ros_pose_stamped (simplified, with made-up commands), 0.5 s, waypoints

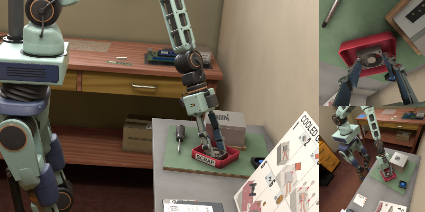R 582 -223 46, 35 -31 -88, 67 75 0, 55. Base. Camera 226 -1705 708, 11 94 -34, 99 -8 8
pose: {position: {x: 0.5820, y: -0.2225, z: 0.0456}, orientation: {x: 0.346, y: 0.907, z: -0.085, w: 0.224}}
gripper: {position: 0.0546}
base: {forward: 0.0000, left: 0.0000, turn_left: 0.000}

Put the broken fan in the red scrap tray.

pose: {position: {x: 0.5818, y: -0.2225, z: 0.0446}, orientation: {x: 0.346, y: 0.907, z: -0.086, w: 0.224}}
gripper: {position: 0.0648}
